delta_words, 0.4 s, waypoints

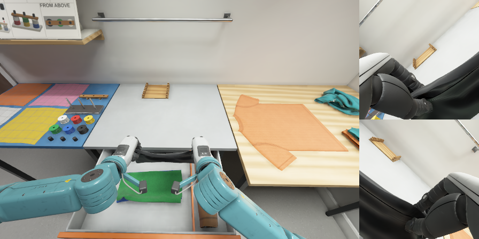R 60 446 276, 0 91 41, 1 -41 91, 0, tips 16 38 125, 23 51 126, 5 51 126. L -156 446 278, 1 91 40, -1 40 -91, 0, tips 15 -38 125, 22 -53 126, 5 -51 127. Base. Head 0 45. Camera 1292, 0 71 71, 100 0 0

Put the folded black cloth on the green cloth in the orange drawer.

R left 81 down 49 away 10 tipaway 0t501519493i497487495m500494497 L left 81 down 49 away 10t502479492i498513494m500507496 B500500500 E500500
